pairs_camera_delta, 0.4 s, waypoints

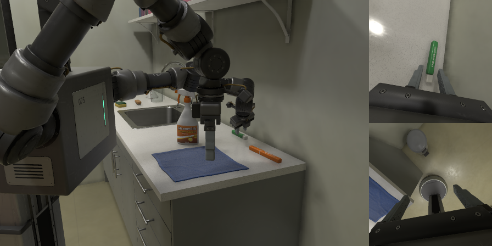R 66 60 755, 2 96 26, -10 26 -96, 110. L 284 35 1505, 9 58 81, 87 -44 22, 36. Base. Camera 1392, -2 -96 -26

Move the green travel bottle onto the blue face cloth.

R: position x=+0 y=+0 z=+0 | L: position x=+2 y=+15 z=+22 rotation rx=+0.0 ry=+0.5 rz=+0.3
